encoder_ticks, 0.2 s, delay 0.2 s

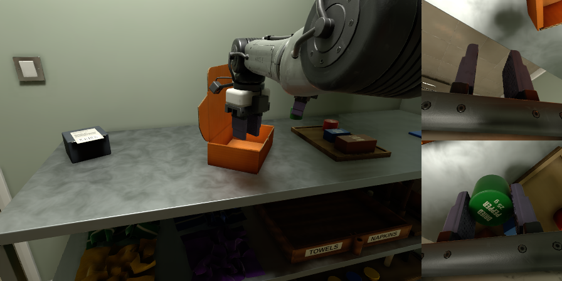R joints -43 48 -52 122 -24 -62 86, -17 -240 123, 17 -4 -98, -17 -99 1, 45. L joints -9 34 -62 125 7 -90 27, 137 122 151, 0 0 -100, -64 -77 0, 33. Torso joints 700. Base. Camera 91 676 347, 22 -90 -37, -97 -24 0
1559,2597,1456,3440,1770,1343,3029,45,1945,2432,1348,3466,2127,1021,2351,33,700,0,0,2048

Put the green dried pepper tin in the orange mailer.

1681,2430,1439,3434,1831,1199,2890,41,1945,2432,1348,3465,2128,1022,2350,33,700,0,0,2048
